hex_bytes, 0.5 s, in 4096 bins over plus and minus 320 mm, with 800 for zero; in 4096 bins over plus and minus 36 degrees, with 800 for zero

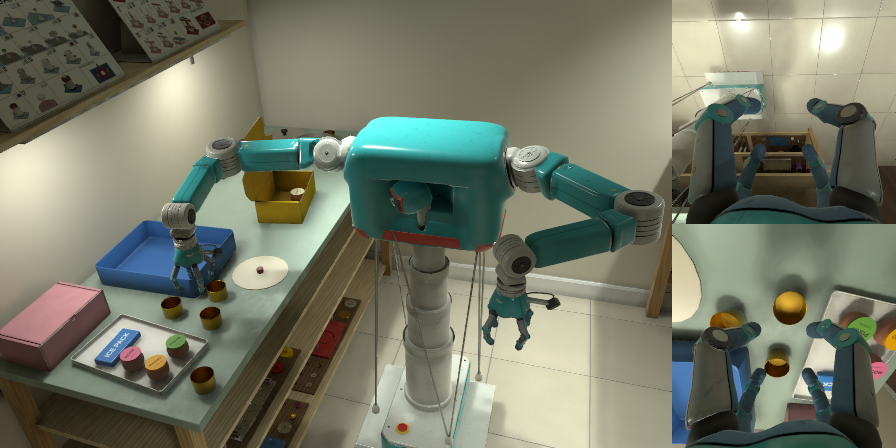R -463 943 1288, 0 100 0, -86 0 -52, 68, tips 0 -41 123, 40 0 123, 0 40 123, -40 0 123. L 309 913 979, 0 100 1, 40 0 -92, 68, tips 0 41 123, 41 0 123, 0 -40 123, -40 0 123. Base. Camera 1084, -4 52 85, 100 8 0

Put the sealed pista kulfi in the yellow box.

80180280180080080075F8008008008008008008008008008008008007FE80280180080080075C800800800800800800800800800800800800A94800800
